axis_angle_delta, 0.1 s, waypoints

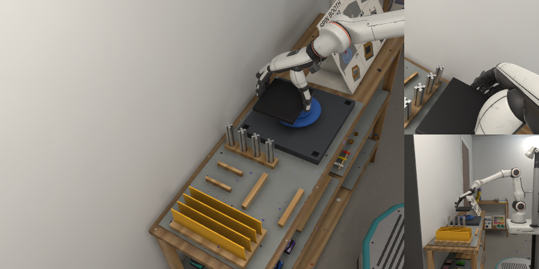R 643 143 174, 3 17 -99, 100 3 3, 136, tips 22 -17 172, 32 141 177, 6 141 177, -18 140 174, -40 152 142. Base. Camera 158 1031 1159, 47 -48 -74, -81 -57 -15

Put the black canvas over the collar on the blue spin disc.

position: -0.8 -5.0 -0.5; rotation: -0.99 0.05 -0.15 3.5; gripper: 12.3; thumb: -0.1 0.3 0.0; index: 0.1 -0.4 0.1; middle: -0.1 -0.4 0.1; ring: 0.0 -0.2 0.0
base: 0.0 -0.1 0.0
